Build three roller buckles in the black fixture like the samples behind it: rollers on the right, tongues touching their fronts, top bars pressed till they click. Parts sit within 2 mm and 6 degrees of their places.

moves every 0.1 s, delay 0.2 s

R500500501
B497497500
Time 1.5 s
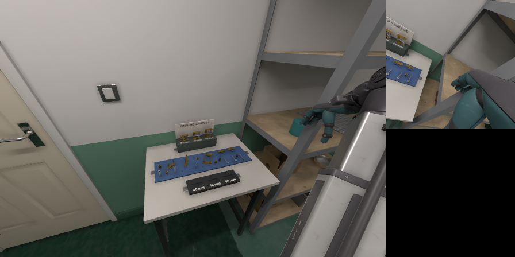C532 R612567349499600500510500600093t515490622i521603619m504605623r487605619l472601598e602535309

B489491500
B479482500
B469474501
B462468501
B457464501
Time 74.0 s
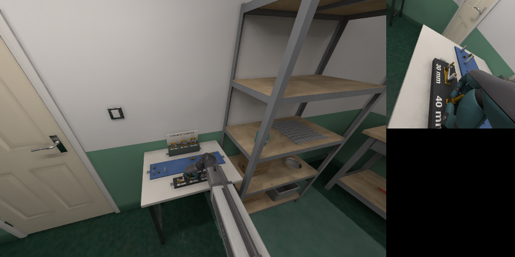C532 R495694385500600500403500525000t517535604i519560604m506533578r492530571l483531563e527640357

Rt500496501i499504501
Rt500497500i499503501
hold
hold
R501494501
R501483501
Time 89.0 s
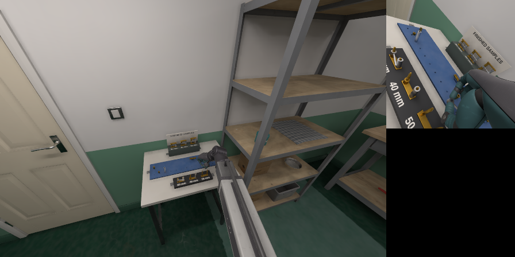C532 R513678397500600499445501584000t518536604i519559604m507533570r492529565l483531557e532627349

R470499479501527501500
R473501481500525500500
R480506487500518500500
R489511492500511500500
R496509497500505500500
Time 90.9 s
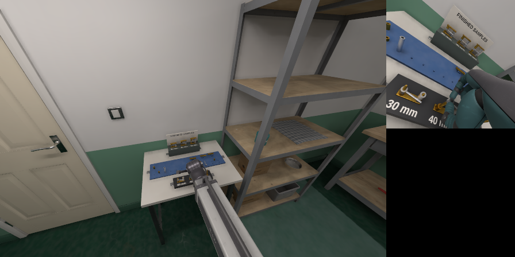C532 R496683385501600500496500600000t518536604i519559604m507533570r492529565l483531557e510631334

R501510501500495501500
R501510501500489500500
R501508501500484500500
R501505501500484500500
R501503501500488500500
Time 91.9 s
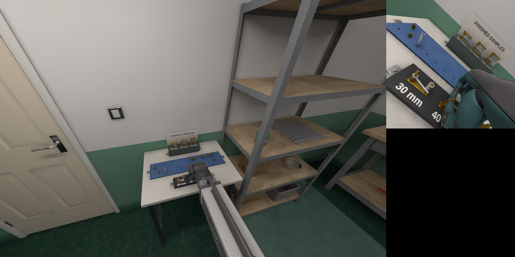C532 R496688385500600500470500595000t518536604i519558604m507533570r492529565l483531557e515635336

Rt500499500i500501500r500500501
Rr500500501
Rr500500499
Rt500499500i500501500r500500499
Rt500496500i500503501
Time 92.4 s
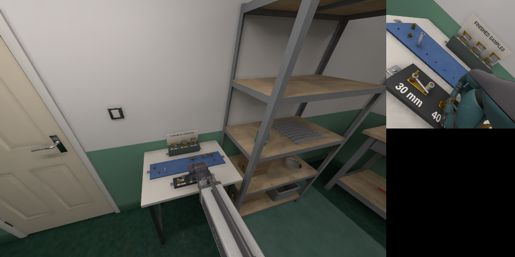C532 R496688385500600500470500596000t519535604i519560604m507533570r492529565l483531557e515635336

Rt500495500i500504500
Rt500497500m500500503r500500502l500500502
Rt499500500i499501500m500502508r500500505l499501505
R501498501m500502509r499502509l499500505
R502489501m500502509l500500509
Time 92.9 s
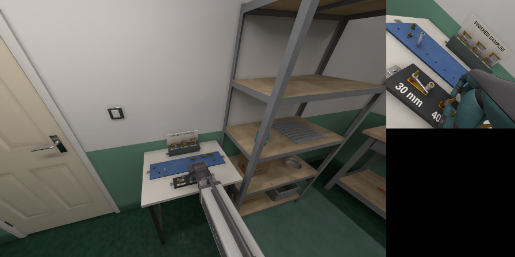C532 R496688385500600500470500596002t518531604i519564604m507533573r492529568l483531559e515635336

R504479503m500501504r499502506l500501508
R515476513499499500500m500501503r500501504l500501507
R527480525m500501503
R536489534500499500500r500500501
R539498536500499500500m500501503
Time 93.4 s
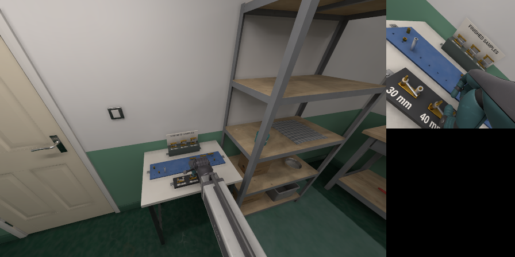C532 R502679391500600499470501595003t518532604i518564605m507535582r492531578l482532569e520628342

R541503538500499500500m500501503
R542503539500499500500
R541503538501499500500m499500502
R541503537501499500500
R542503538m500500501
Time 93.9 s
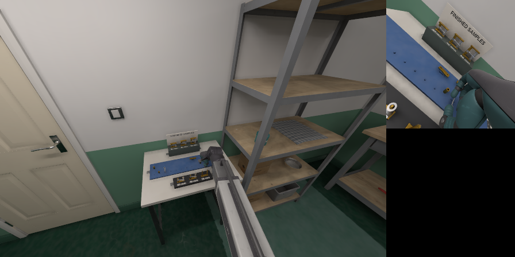C532 R522680410500600499467501595003t518532604i518564605m506536586r491531578l482532570e537628361

R541503537500499499500
R539507536
R534513531501499500500
R522519520501499500500
R510520509
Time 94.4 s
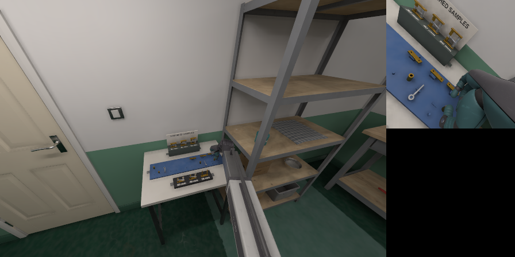C532 R541682427500600499466501594003t518532604i518564605m507536587r491531578l482532570e551630376

R503513502
hold
hold
hold
hold
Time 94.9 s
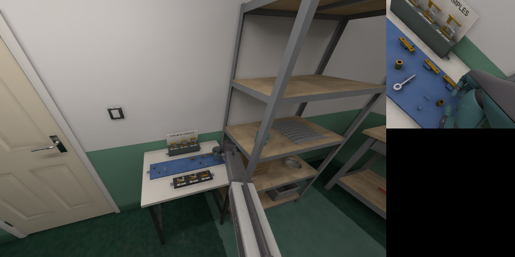C532 R545689431500600500465500594003t518532604i518564605m507536587r491531578l482532570e556636381

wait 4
R496508499
R493516498
R495518498
R498515499
R500509500
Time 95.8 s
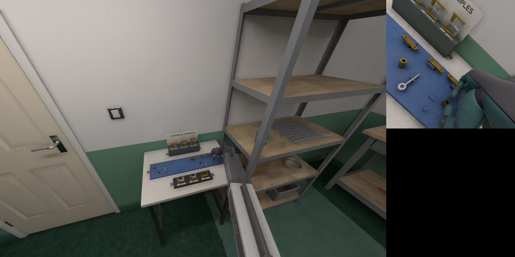C532 R543694430500600500465500594003t518532604i518564605m507536587r491531578l482532570e554641381

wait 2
Rt500502500i500498500
Rt500505500i501495499
hold
Ri501495499
Rt500498500i500499500
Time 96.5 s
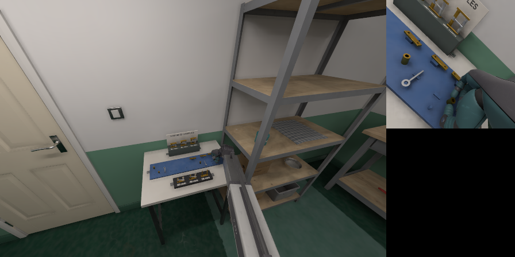C532 R543696430500600500465500594000t518534604i518562604m507536587r491531578l482532570e554643381

Rt500500498i500497498m500499497r500499497l501500499
Rt500501498i500498498m500498496r500499496l501499497
Rt500504498i500497498m500498496r500499496l501499496
Ri500498499m500498496r500499496l501499496
Rm500498496r500499496l501500497
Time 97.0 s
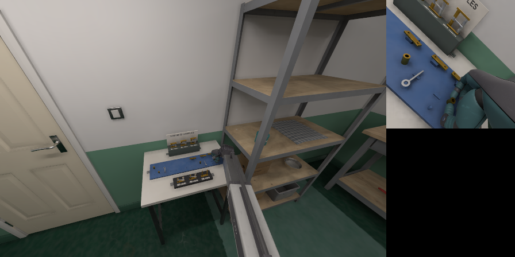C532 R543696430500600500465500594000t518535603i519559603m507535584r492530576l483531567e554643381

Ri500497499m500499496r500499496l501500497
R500498500m500499497r500499496
R500489500
R499478499t500501499m500500497r500500497l500500499
R493469493500496500500
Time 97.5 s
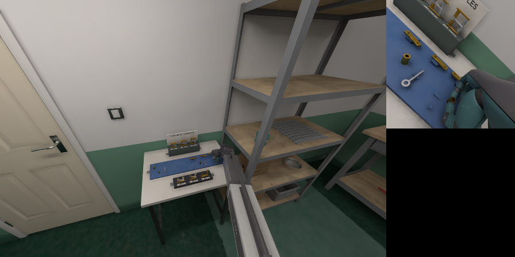C532 R543696430500600500465500594000t518536603i519559604m507533578r492529571l483531562e554641381

R485467485499492500500
R474476476500487500500r500500497
R465487468500484500500
R462494464499482501500
R461496463499481501500
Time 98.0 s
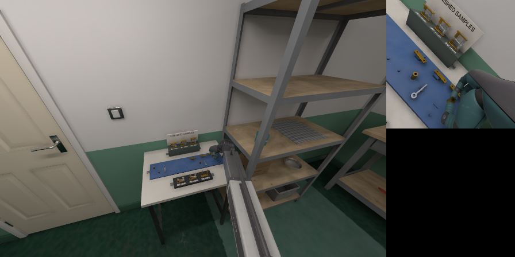C532 R534682422501600500452500588000t518536603i519559604m507533576r492529569l483531561e548630373

R461497463499480501500
R460497463499481500500
R460497463499481500500
R460496463499481501500
R462496465499481501500
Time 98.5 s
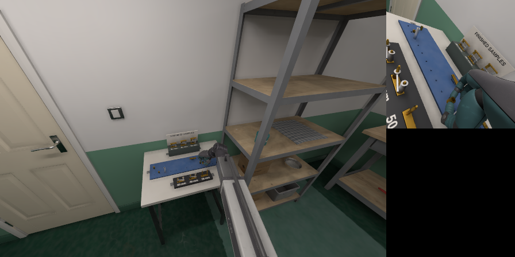C532 R513680402501600500426501567000t518536603i519559604m507533576r492529568l483531561e536628361

R464498467499482501500
R474505476499487501500
R485511486499493501500
R495509495499497501500
hold
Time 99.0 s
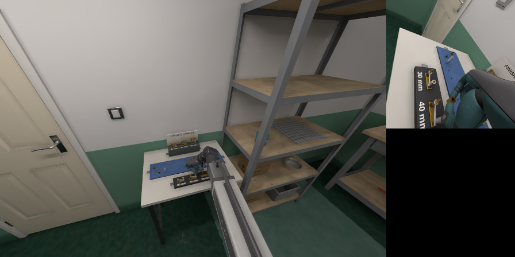C532 R496680386500600500410500543000t518536603i519559604m507533576r492529568l483531561e526629353

R501501500
hold
hold
R501500501
hold
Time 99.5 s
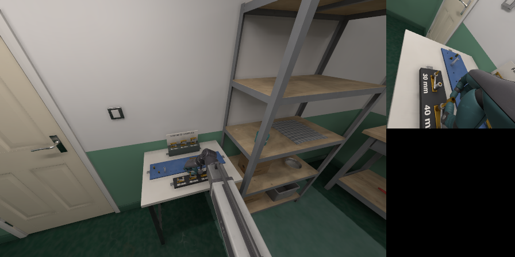C532 R495681386500600499409500542000t518536603i519559604m507533576r492529568l483531561e526630353

R502500502
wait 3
R501501500
R501502500
R501504500
R501505501
